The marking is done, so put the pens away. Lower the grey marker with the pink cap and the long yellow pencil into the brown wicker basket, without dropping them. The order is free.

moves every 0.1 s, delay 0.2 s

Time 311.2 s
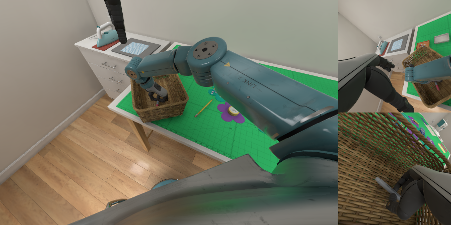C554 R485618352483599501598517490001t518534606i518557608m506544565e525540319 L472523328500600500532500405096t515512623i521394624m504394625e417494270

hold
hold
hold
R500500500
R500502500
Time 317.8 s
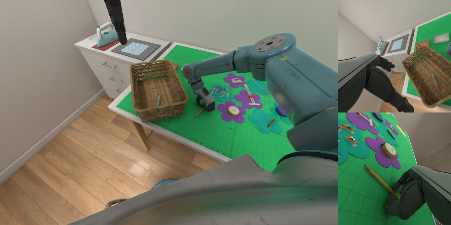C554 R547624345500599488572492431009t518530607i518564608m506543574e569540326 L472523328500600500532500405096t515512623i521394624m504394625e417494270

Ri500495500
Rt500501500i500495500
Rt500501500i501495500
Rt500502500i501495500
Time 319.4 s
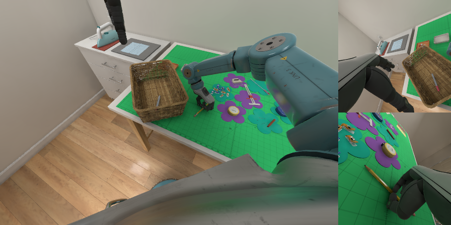C554 R547624345500599488572492431000t518536606i519553608m507544568e569540326 L472523328500600500532500405096t515512623i521394624m504394625e417494270

R495462503500496500500
R490452505501489502500
R485446507502481504500
R479446510502474504500
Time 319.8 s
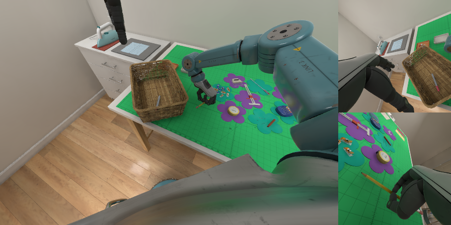C554 R546610346500599489575493435000t518536606i519553608m507544565e571534325 L472523328500600500532500405096t515512623i521394624m504394625e417494270

R472451513502470505500
R463461517502469505500e477474498
R457473520503468506500
R454484521503468506500
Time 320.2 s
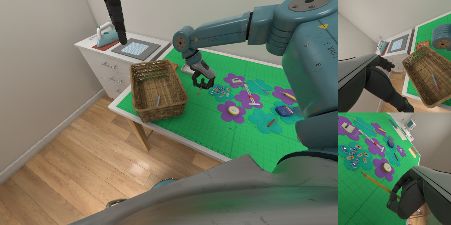C554 R535588351496600491595501468000t518536606i519553608m507544565e569521324 L472523328500600500532500405096t515512623i521394624m504394625e417494270

R453491522503468506500
R453497522504468506500
R452503523504467506500
R451508524503467507500
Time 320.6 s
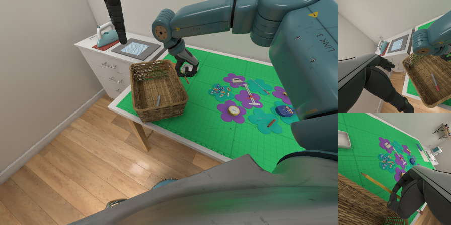C554 R516582360492599493599509515000t518536606i519553608m507544565e556516324 L472523328500600500532500405096t515512623i521394624m504394625e417494270

R451515524503468507500
R453526522504470507500
R458537520504472506500
R469549516503476505500
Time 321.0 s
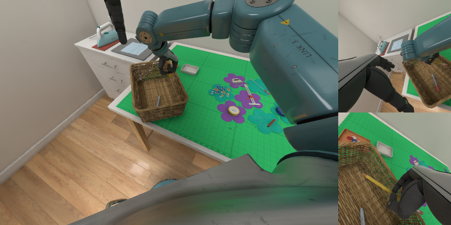C554 R495586370487599492580515558000t518536606i519553608m507544565e545519324 L472523328500600500532500405096t515512623i521394624m504394625e417494270

R479554511502483504500
R487552507501491503500
R493545504
R497535501t500503499i501496498m500501499
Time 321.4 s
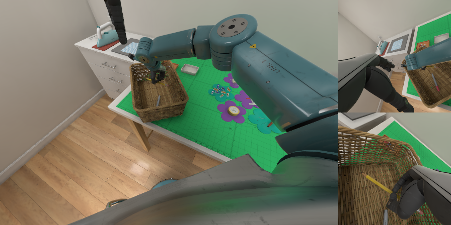C554 R483605375484598490557517580000t518536606i519553608m507544565e537531324 L472523328500600500532500405096t515512623i521394624m504394625e417494270

R500523500
R501511500
hold
hold
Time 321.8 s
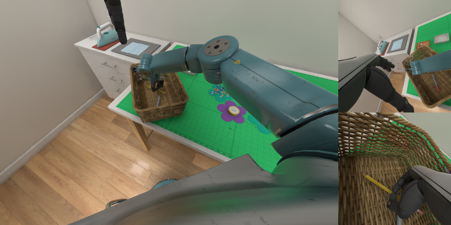C554 R481618376483598490556518581000t518536606i519553608m507544564e533541323 L472523328500600500532500405096t515512623i521394624m504394625e417494270

hold
R500502500
R500504500
R500505500
R500505500
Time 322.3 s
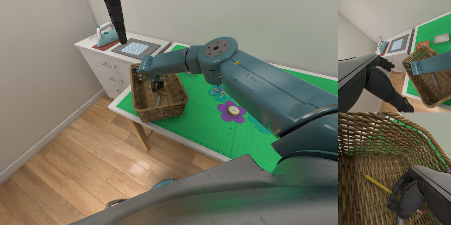C554 R481619376483598490556518581000t518536606i519553608m507545564e533541323 L472523328500600500532500405096t515512623i521394624m504394625e417494270

R500505500
R500506500
R500506500
R500505500
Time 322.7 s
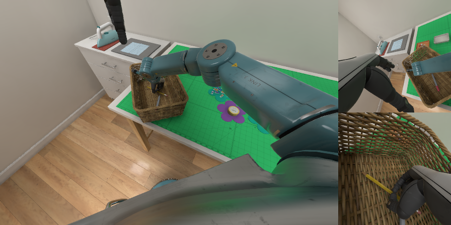C554 R481621376483598490556518581000t518536606i519553608m507545564e533543322 L472523328500600500532500405096t515512623i521394624m504394625e417494270

R500500500
hold
hold
hold
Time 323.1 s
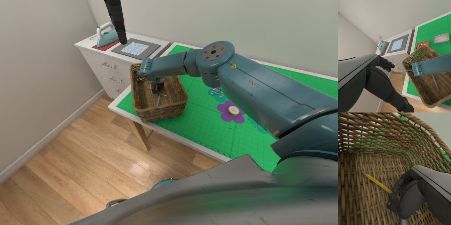C554 R482622376483598491556517581000t518536606i519553608m507544564e532544322 L472523328500600500532500405096t515512623i521394624m504394625e417494270

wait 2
R500499500t500502499i500498499
R500498500t500501500i500499500
Rt500499500i500501500
Rt500498500i500502500
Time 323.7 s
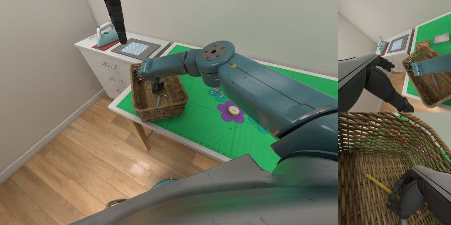C554 R481622376483598490556518581000t518536606i519553608m507544564e532543322 L472523328500600500532500405096t515512623i521394624m504394625e417494270

Rt500497500i500502500
R500500500t500496500i499505500m500500501
Rt500492500i499511499m500499505
R500498500t499488501i498515499m500500506
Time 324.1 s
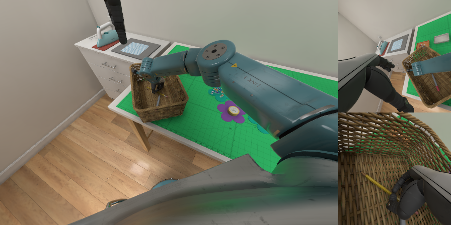C554 R481621376483598490556518581000t518535606i519554608m507544564e532543322 L472523328500600500532500405096t515512623i521394624m504394625e417494270

R500490500t497485502i498517500m500500506
R500479500t498489501i498512500m499500505
R501464499t499495499
R501451497t500499499m500500502
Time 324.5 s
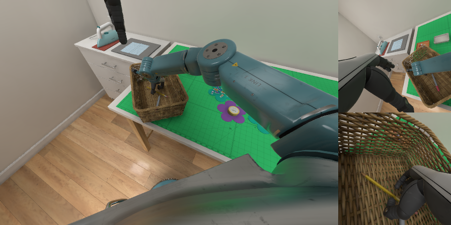C554 R481619376483598490556518581021t516522607i517570608m507544570e533542322 L472523328500600500532500405096t515512623i521394624m504394625e417494270

R503442494t501500499
R505438491m500500501
R508439487
R510444485
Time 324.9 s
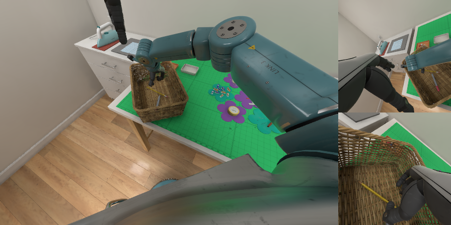C554 R482600375483598491556517581029t516517607i516577608m506544573e538530324 L472523328500600500532500405096t515512623i521394624m504394625e417494270

R509455485
R507468488
R503484494
R501495499
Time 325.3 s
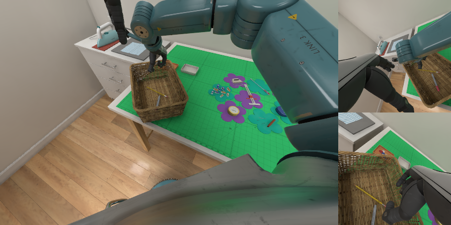C554 R486577369483598491556517581028t516517607i516577608m506544574e546516323 L472523328500600500532500405096t515512623i521394624m504394625e417494270

hold
hold
hold
hold
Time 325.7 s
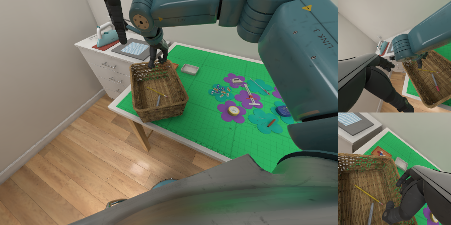C554 R487573367483598490556518581028t516517607i516577608m506544574e548513323 L472523328500600500532500405096t515512623i521394624m504394625e417494270

hold
hold
hold
hold
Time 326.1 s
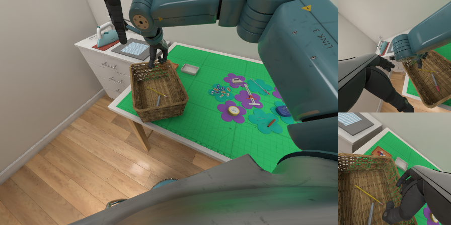C554 R487573367483598490556518581028t516517607i516577608m506544574e548513323 L472523328500600500532500405096t515512623i521394624m504394625e417494270

hold
hold
hold
hold
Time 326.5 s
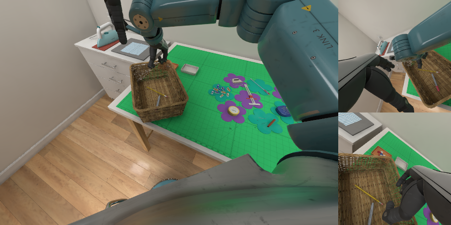C554 R487573367483598490556518581028t516517607i516577608m506544574e547513323 L472523328500600500532500405096t515512623i521394624m504394625e417494270

done
